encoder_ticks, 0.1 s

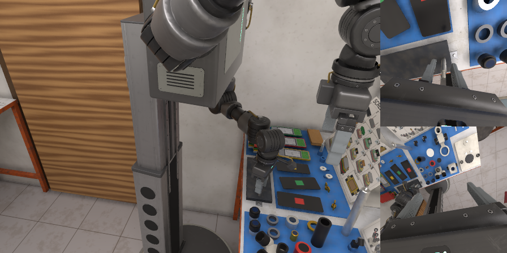R joints 133 34 -123 138 -60 18 -171, 380 -240 481, 0 0 -100, 0 -100 0, 110. L joints -6 4 -41 102 -13 -95 37, 272 49 58, 0 0 -100, -30 -95 0, 36. Torso joints 929. Base. Camera 267 -738 775, -28 80 -53, 94 34 1
3562,2439,646,3622,1364,2258,97,110,1978,2095,1577,3207,1901,970,2470,36,929,0,0,2048

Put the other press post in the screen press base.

3563,2440,646,3623,1364,2258,97,110,1968,2086,1588,3262,1899,916,2455,36,929,0,0,2048
